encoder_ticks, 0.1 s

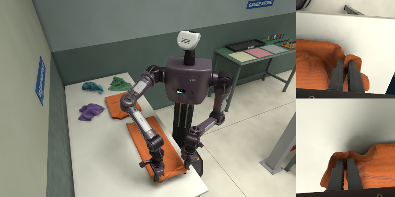R joints 81 23 -107 74 -62 -9 16, 568 -113 869, 16 2 -99, -81 -57 -14, 6. L joints 1 5 -33 105 22 -92 -43, 447 57 868, 21 -6 -98, 80 58 14, 7. Torso joints 803. Base. Camera 1155 3 1921, -78 -20 -60, -23 97 -3
2973,2307,836,2885,1345,1949,2230,6,2064,2103,1676,3248,2296,1001,1554,7,803,0,0,2048

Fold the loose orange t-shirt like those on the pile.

3000,2381,852,3011,1340,1896,2270,7,2051,2158,1620,3337,2310,1012,1595,7,803,0,0,2048
